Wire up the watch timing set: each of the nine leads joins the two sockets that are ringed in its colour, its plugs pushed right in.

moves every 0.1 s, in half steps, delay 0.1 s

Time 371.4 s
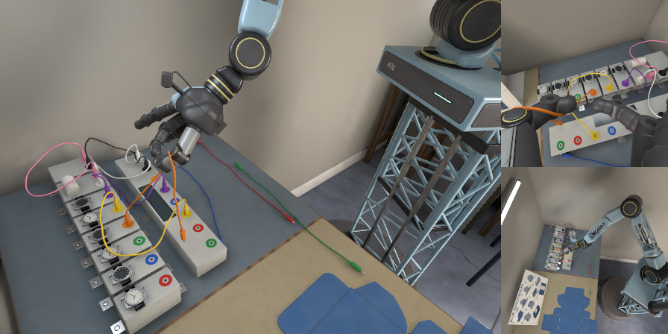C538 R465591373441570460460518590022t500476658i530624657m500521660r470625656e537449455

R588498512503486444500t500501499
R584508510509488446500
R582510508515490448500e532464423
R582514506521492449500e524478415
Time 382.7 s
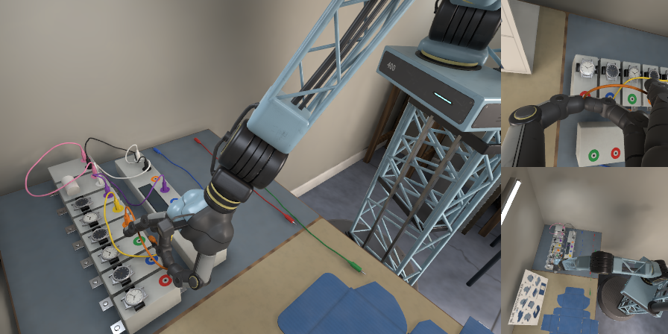C538 R476623331452586483436479574000t500489659i530602673m500508661r470601674e570466362

Rt500492499i500518487m500510499
Rt500493500i500512491r500513489
Ri500505496m500504501r500506494
Rt500499500
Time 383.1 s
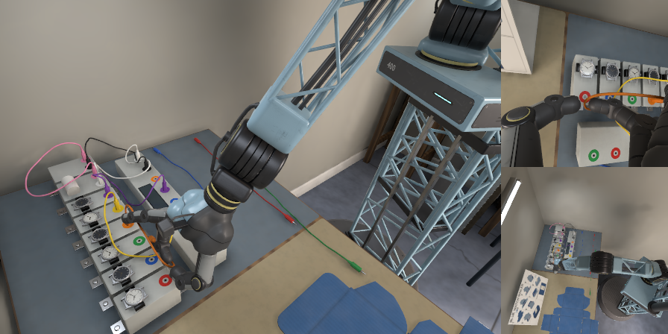C538 R476623331452586483436479574012t500481658i530623658m500517660r470622659e570466362

hold
R498502500r500501500
R498504500r500500501
R496508498r500500501
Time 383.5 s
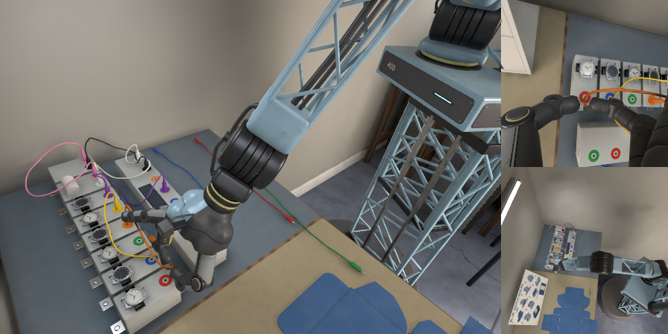C538 R476623331452586483436479574013t500481657i530625657m500517660r470625656e569466362

R494512498
hold
hold
R500498500
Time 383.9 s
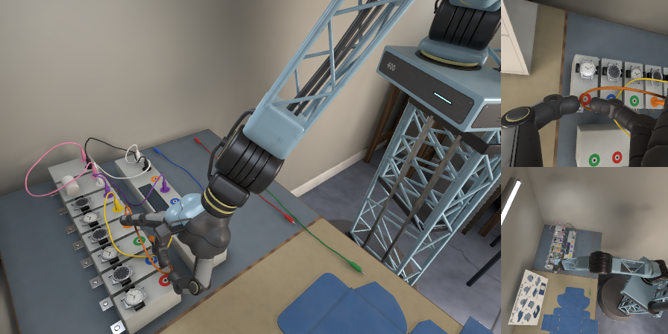C538 R475625331452586483436479574013t500481657i530625657m500517660r470624657e568468362

hold
hold
Rt500501501m500498500
Rt500504501m500495500
Rm500495500
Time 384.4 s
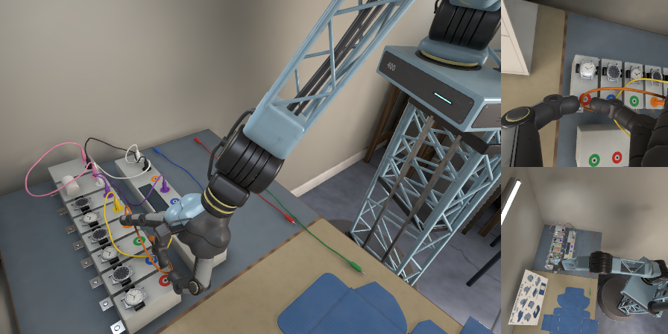C538 R475625331452586483436479574013t500481658i530625657m500517660r470624658e568468362

Rt500505500m500495500
Rt500504500m500495500
Rt500504500m500495500
Rt500504500m500495500
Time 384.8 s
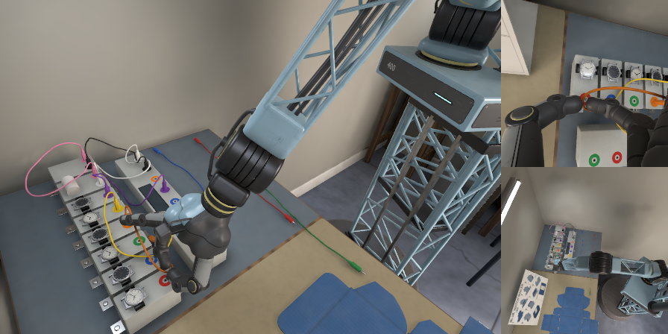C538 R475625331452586483436479574002t500486658i530625657m500511660r470624658e568468362

Rt500504500m500495500
Rt500505499m500494499
Rt500506499
Rt500503498i500499501m500495497
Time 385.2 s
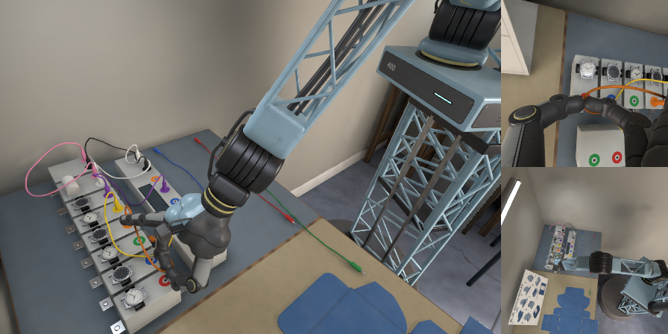C538 R475625331452586483436479574000t500488659i530625657m500508662r470624658e569468362

Rt500505496i500495504m500491494r500497502
Rt500506495i500493506m500489493r500495504
Rt500504496i500495504m500493494r500497502
Rt500498498i500501499m500501497r500503497
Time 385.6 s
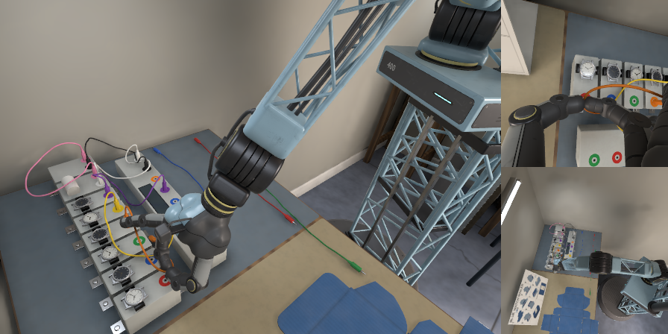C538 R475625331452586483436479574000t500488659i530620661m500508662r470617663e569468362

Rt500493498i500505496m500508498r500504497
Rt500492499i500506495m500509499r500505496
Rt500493500m500508500r500505496
Rt500497501m500504501r500505496
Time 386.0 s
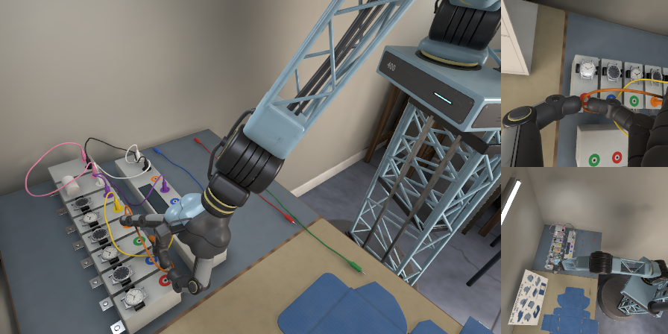C538 R475625331452586483436479574009t500483657i530625657m500515660r470619662e568468362

Rm500501500r500505496
Rr500504496
R498502500r500503497
R496506498
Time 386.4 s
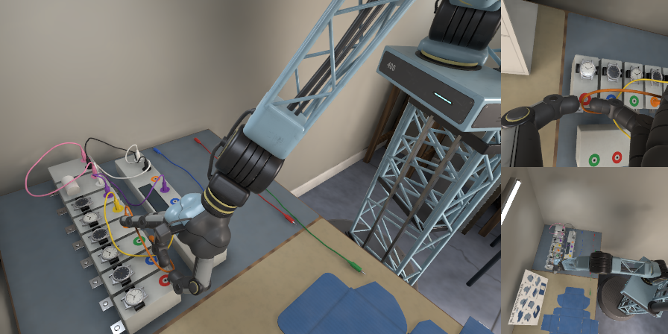C538 R475625331452586483436479574013t500481658i530623658m500517660r470623659e568468362

R492512498
R490516498
R494514500
R498506500
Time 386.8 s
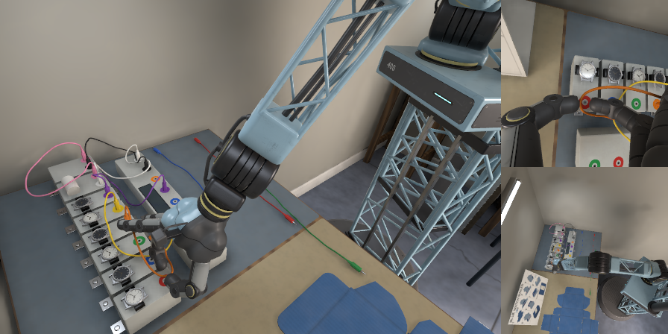C538 R473628330452586483436479574013t500481658i530623658m500517660r470624657e567470362

hold
hold
hold
Rt500502499m500499500
Rt500505499m500496500
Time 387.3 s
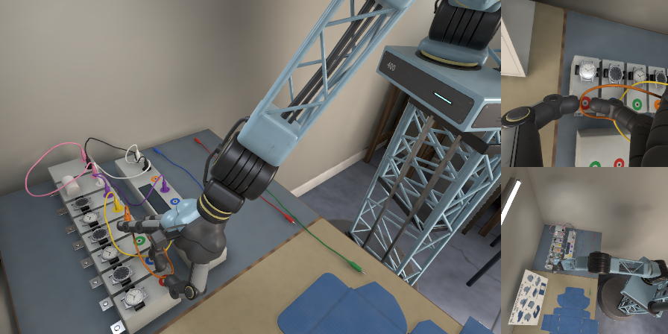C538 R473628330452586483436479574013t500481658i530623658m500517660r470624657e567471361

Rm500495500
Rt500504500
Rt500504500m500495500
Rm500495500
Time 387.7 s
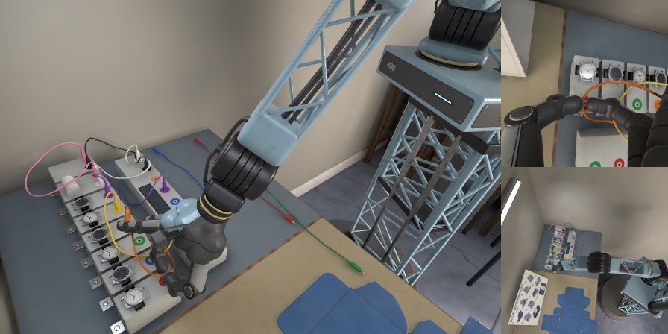C538 R473628330452586483436479574004t500485658i530623658m500513660r470624657e567471361

Rt500504500m500495500
Rt500504500m500495500
Rt500504500m500495500
Rt500505499m500494499
Rt500502498i500501499m500497498
Rt500504497i500499501m500493496r500496503
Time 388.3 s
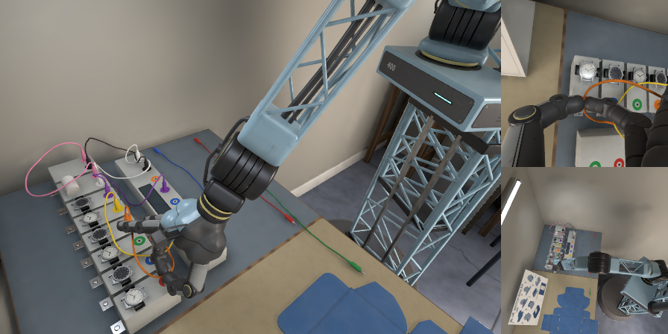C538 R473628330452586483436479574000t500488659i530623658m500509662r470624657e567471361

Rt500507496i500495504m500490494r500493506
Rt500507496i500491507m500489494r500492506
Ri500491507r500492506
Ri500492506r500492506
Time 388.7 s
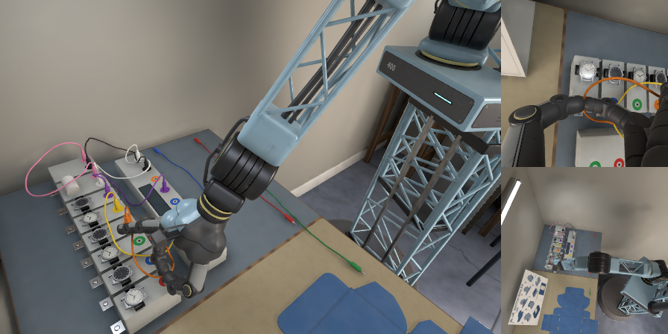C538 R473628330452586483436479574000t500489659i530617664m500507661r470617663e567471361

Ri500492505r500492505
Ri500492505r500492505
Ri500492505r500492505
Ri500492505r500492505
